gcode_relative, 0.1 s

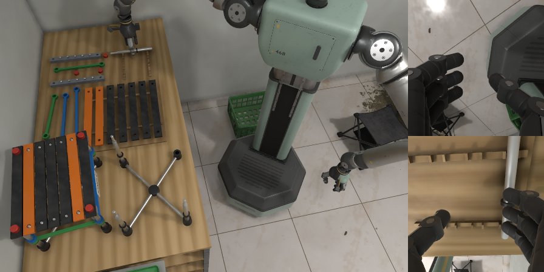R 60 -803 934, 3 2 -100, -78 -62 -4, 62, tips 0 -41 145, 23 39 146, 0 39 147, -23 39 147. L 154 354 609, 0 0 -100, 0 -100 0, 30, tips 0 25 145, 23 -23 146, 0 -23 146, -23 -23 146. Base. Camera 1013 83 2050, -48 -24 -84, -45 89 0

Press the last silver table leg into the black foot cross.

T1 G91 G1 X-12.4 Y-8.1 Z-4.4 A0.0 B0.0 C0.0 S63.3
